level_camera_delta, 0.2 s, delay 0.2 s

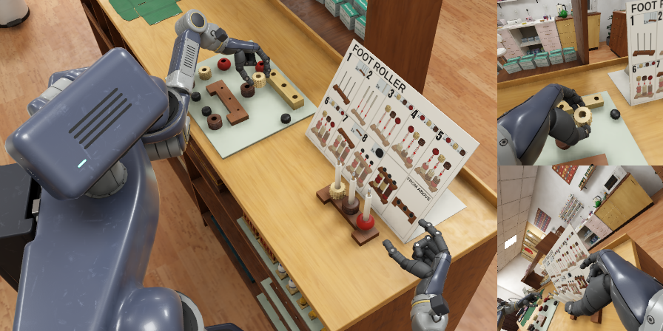R 225 950 557, -49 0 87, 87 0 49, 50, tips 15 3 124, 15 91 125, 6 44 75, -10 40 66, -21 39 60. L -76 1011 1126, 29 87 -40, -82 0 -58, 35, tips 15 -23 124, 24 -73 126, 6 -73 125, -10 -41 57, -22 -41 52. Base. Camera 1972, -8 78 62, 100 10 0

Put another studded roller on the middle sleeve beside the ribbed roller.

R500500500m500500500r500500500l501500499 L565474402499548500485t501479495i498511498m500509497r499498498l500499499 B500500500
